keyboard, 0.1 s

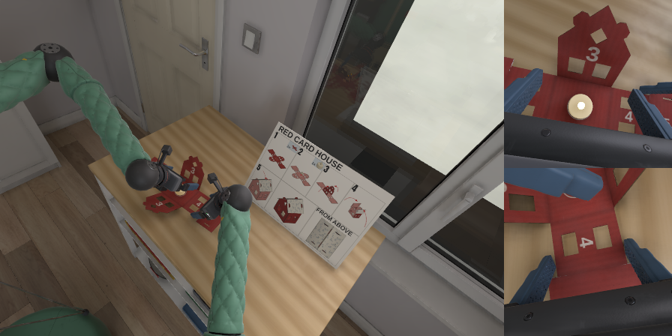R -62 848 536, -51 79 35, 57 0 82, 89. L -146 794 610, 39 73 57, 83 0 -56, 110. Camera 864, 10 76 65, 99 -12 0

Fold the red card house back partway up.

R> x6
